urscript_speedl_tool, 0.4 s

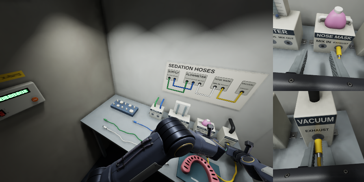R 638 660 330, 40 57 72, 88 0 -48, 14. L 448 589 380, 39 56 73, 88 0 -48, 45. Base. Camera 717, 0 53 85, 100 0 0

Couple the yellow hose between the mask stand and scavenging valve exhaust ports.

speedl(in_tool([0.019, 0.000, 0.025, 0.00, 0.00, 0.00]), a=5) # right
rq_move(255) # right
speedl(in_tool([0.000, 0.000, -0.001, 0.00, 0.00, 0.00]), a=5) # left
rq_move(150) # left
set_base([-0.001, 0.000, -0.002])
